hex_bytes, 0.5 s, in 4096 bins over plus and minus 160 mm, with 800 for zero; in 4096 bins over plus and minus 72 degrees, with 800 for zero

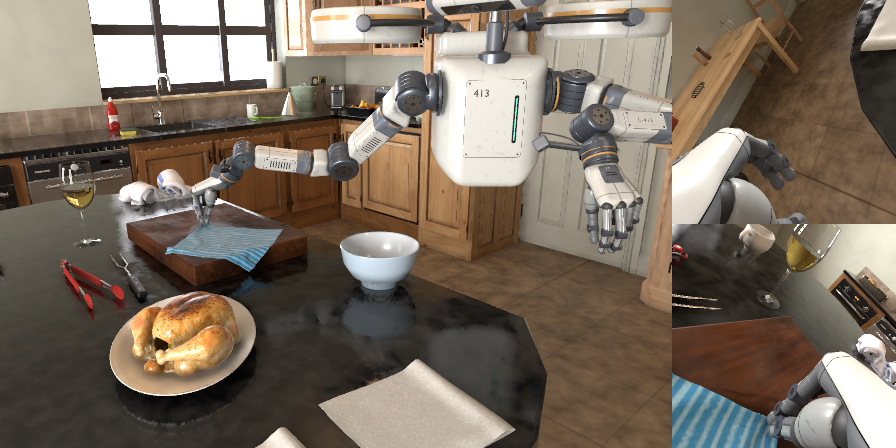R -370 436 1416, -12 99 3, -93 -13 35, 0, tips 14 42 126, 21 48 125, 8 50 126, -10 43 56, -22 42 51. L 473 340 922, 4 100 2, -3 -2 100, 30, tips 15 -24 124, 24 -70 125, 6 -70 125, -10 -40 66, -21 -39 60. Camera 511, -1 31 95, 100 2 0

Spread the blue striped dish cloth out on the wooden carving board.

643A8B8617C27F8814FFF800800800800800800800800800800800800800800800800800800800800800AF0800800800800800800800800800800800800800800800
